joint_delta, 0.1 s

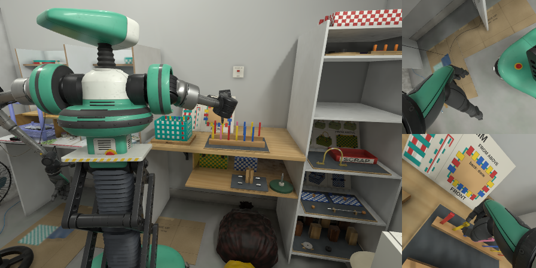R joints 52 62 -37 69 61 -59 11, 594 -520 935, 0 0 -100, 98 -21 0, 6, tips 15 32 124, 15 62 126, 7 44 74, -10 40 66, -22 39 59. L joints 57 84 -125 113 -159 30 -106, 146 365 639, -50 1 -87, -87 0 50, 96, tips 15 12 123, 21 -106 124, 4 -106 125, -13 -107 122, -28 -104 102. Torso joints 279. Base. Camera -808 -331 1281, 95 -3 -30, -3 -100 0

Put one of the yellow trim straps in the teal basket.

R500500500500500500500494t500504500i501493500m500500500r500500500l501500499
